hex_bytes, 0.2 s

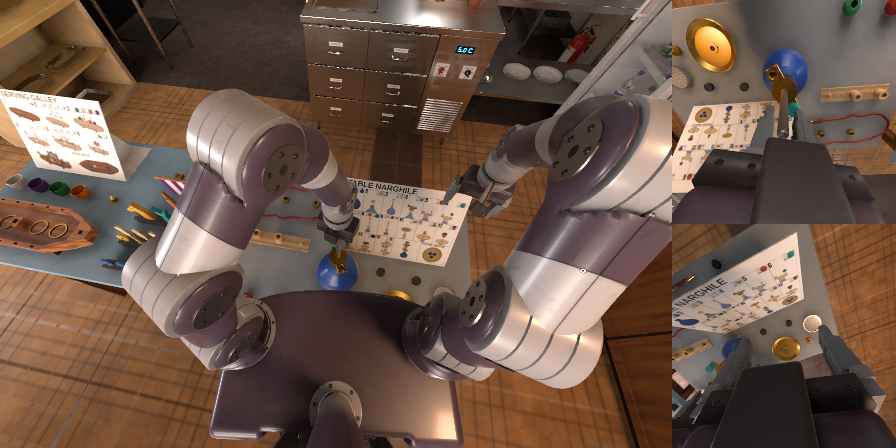R 334 539 358, 5 99 13, 92 0 -40, 94. L 5 639 303, 1 100 0, -90 1 44, 28. Base. Camera 936, 0 87 49, 100 0 0

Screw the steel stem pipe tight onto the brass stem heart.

8008008008008008000008018027F97F67F667AB32800800800
